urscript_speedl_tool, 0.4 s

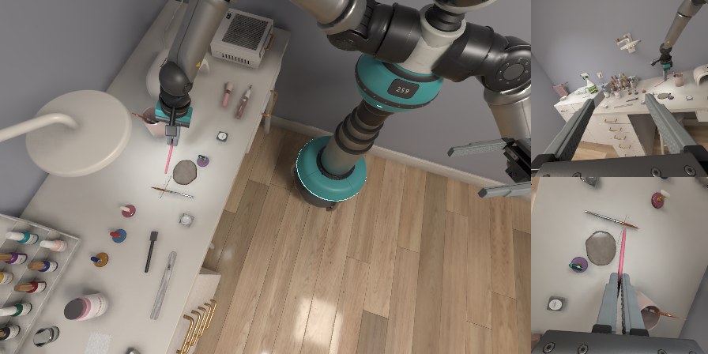R -234 653 357, -29 95 -14, -96 -28 7, 5. L 379 390 170, -99 7 -13, -11 29 95, 80. Camera 785, 5 93 36, 100 -5 0

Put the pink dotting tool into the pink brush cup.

speedl(in_tool([-0.050, 0.048, -0.040, -0.04, -0.37, -0.61]), a=5) # right
rq_move(241) # right
speedl(in_tool([0.000, 0.000, 0.000, 0.00, 0.00, 0.00]), a=5) # left
rq_move(0) # left
